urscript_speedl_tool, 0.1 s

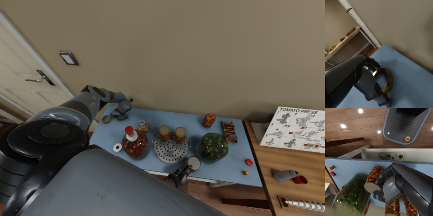R 142 690 115, 74 11 67, -8 99 -7, 16, tips 17 31 123, 25 63 125, 6 63 125, -13 40 67. L -343 814 526, 0 100 1, 97 0 -22, 90, tips 17 7 124, 28 -100 125, 6 -100 125, -13 -40 67. Base. Head 25 53. Camera 832, 0 80 60, 100 0 0

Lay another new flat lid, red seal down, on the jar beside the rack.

speedl(in_tool([0.005, -0.015, 0.005, 0.00, 0.00, 0.00]), a=5) # right
rq_move(211) # right
set_thumb([0.000, 0.000, 0.000]) # right
set_index([0.000, 0.000, 0.000]) # right
set_middle([0.000, 0.000, 0.000]) # right
set_ring([0.000, 0.000, 0.000]) # right
speedl(in_tool([0.000, 0.000, 0.000, 0.00, 0.00, 0.00]), a=5) # left
rq_move(16) # left
set_thumb([0.000, 0.000, 0.000]) # left
set_index([0.000, 0.000, 0.000]) # left
set_middle([0.000, 0.000, 0.000]) # left
set_ring([0.000, 0.000, 0.000]) # left
set_base([0.000, 0.000, 0.00])
set_head([0.00, 0.00])
